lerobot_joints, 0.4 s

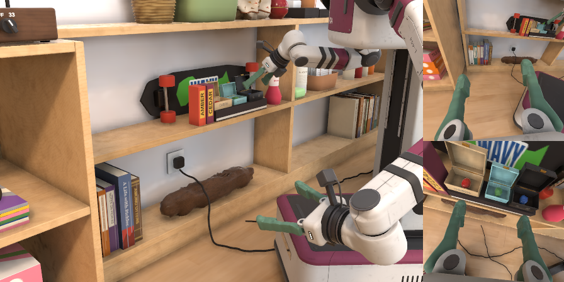R joints -40 31 140 -11 -71 -119, 248 -451 550, 52 -49 -70, -69 -73 0, 100. L joints -14 43 67 141 -76 82, 294 322 444, 57 -81 -12, -74 -57 36, 100. Torso joints 420. Camera 456 1081 814, -3 -95 -30, -100 3 0
{"right_j1.pos": -39.9, "right_j2.pos": 31.4, "right_j3.pos": 140.4, "right_j4.pos": -10.9, "right_j5.pos": -71.4, "right_j6.pos": -118.6, "right_grip.pos": 100, "left_j1.pos": -14.4, "left_j2.pos": 43.2, "left_j3.pos": 67.0, "left_j4.pos": 140.9, "left_j5.pos": -75.7, "left_j6.pos": 82.4, "left_grip.pos": 100, "t1.pos": 420.2}

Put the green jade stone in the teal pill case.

{"done": true}
